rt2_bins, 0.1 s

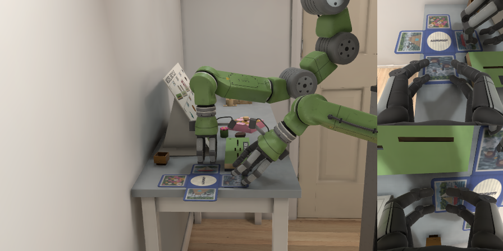R 483 -201 11, 4 9 -99, 42 90 10, 20, tips 18 -18 130, 18 18 131, -18 18 131, -18 -18 131. L 440 -58 28, 63 -34 -70, -48 -88 0, 42, tips 18 29 147, 18 -29 147, -18 -29 147, -18 29 146. Base. Camera 880 860 457, -29 -92 -27, -95 32 -5

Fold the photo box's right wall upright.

0 128 127 125 128 128 128 213 128 128 128 128 128 128 128 128 128 128 128 128 128 128 128 128 128 128 171 128 128 128 128 128 128 128 128 128 128 128 128 128 128 128
